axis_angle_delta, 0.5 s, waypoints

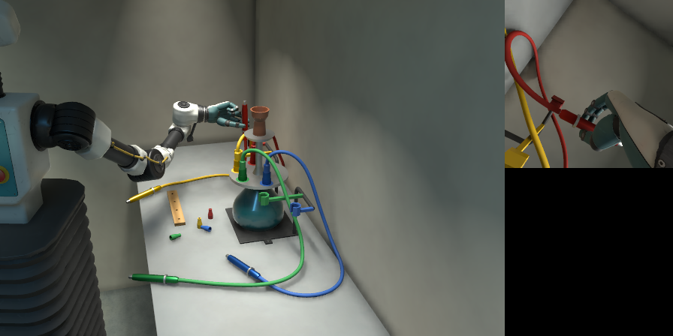R 550 -599 266, -41 -90 -15, 91 -42 1, 15, tips 15 29 124, 24 58 126, 6 59 125, -10 42 56, -22 41 51. Base. Camera -1137 -636 922, 90 0 -44, 1 -100 1

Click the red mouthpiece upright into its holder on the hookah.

position: 0.8 -2.5 -1.6; rotation: 0.46 -0.88 0.11 0.5; gripper: 0.0; thumb: 0.3 2.8 -1.0; index: -0.3 -1.5 -0.6; middle: -0.1 -1.2 -0.6; ring: 0.0 0.0 0.0; little: 0.1 0.0 0.1
base: 0.0 0.0 0.0
